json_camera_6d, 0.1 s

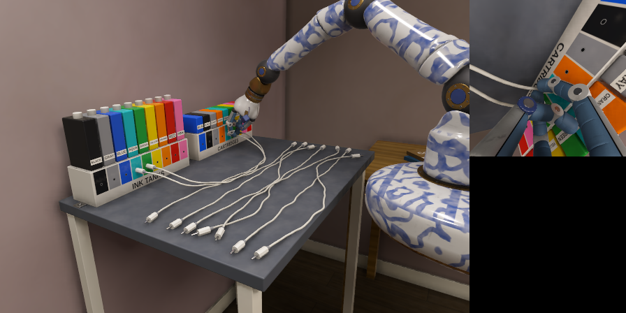R -7 -86 1205, -44 71 55, -71 -65 27, 22, tips 0 28 102, 8 -12 141, -9 -12 140. Base. Camera 352, -4 -95 -31
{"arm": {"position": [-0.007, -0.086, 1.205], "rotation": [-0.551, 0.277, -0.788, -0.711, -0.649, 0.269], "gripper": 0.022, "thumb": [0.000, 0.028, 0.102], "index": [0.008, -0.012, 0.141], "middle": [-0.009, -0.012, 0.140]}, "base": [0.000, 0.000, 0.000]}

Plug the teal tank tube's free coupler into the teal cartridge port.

{"arm": {"position": [-0.012, -0.083, 1.210], "rotation": [-0.550, 0.278, -0.788, -0.704, -0.661, 0.259], "gripper": 0.007, "thumb": [0.000, 0.028, 0.102], "index": [0.005, 0.002, 0.146], "middle": [-0.008, 0.004, 0.146]}, "base": [0.000, 0.000, 0.000]}
